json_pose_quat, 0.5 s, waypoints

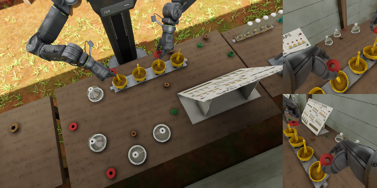R 473 -158 181, -18 38 -91, 91 41 -1, 27, tips 13 12 104, 13 64 105, 5 38 54, -8 36 48, -18 34 44. L 470 106 184, -7 -37 -93, -98 19 -1, 26, tips 13 -12 104, 13 -64 105, 5 -38 54, -8 -35 48, -18 -35 44. Base. Camera 915 -108 841, -38 7 -92, 36 93 -8
{"right": {"position": [0.473, -0.158, 0.181], "rotation": [0.182, -0.529, -0.821, -0.113], "gripper": 0.027, "thumb": [0.013, 0.012, 0.104], "index": [0.013, 0.064, 0.105], "middle": [0.005, 0.038, 0.054], "ring": [-0.008, 0.036, 0.048], "little": [-0.018, 0.034, 0.044]}, "left": {"position": [0.470, 0.106, 0.184], "rotation": [0.147, 0.622, -0.758, 0.125], "gripper": 0.026, "thumb": [0.013, -0.012, 0.104], "index": [0.013, -0.064, 0.105], "middle": [0.005, -0.038, 0.054], "ring": [-0.008, -0.035, 0.048], "little": [-0.018, -0.035, 0.044]}, "base": [0.000, 0.000, 0.000]}

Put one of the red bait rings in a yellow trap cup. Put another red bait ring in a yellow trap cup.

{"right": {"position": [0.464, -0.140, 0.177], "rotation": [0.183, -0.524, -0.823, -0.118], "gripper": 0.011, "thumb": [0.013, 0.019, 0.103], "index": [0.014, 0.057, 0.104], "ring": [-0.008, 0.035, 0.048], "little": [-0.018, 0.034, 0.045]}, "left": {"position": [0.465, 0.113, 0.177], "rotation": [0.147, 0.628, -0.755, 0.120], "gripper": 0.010, "thumb": [0.013, -0.021, 0.103], "index": [0.014, -0.056, 0.104], "ring": [-0.008, -0.035, 0.049], "little": [-0.018, -0.034, 0.044]}}
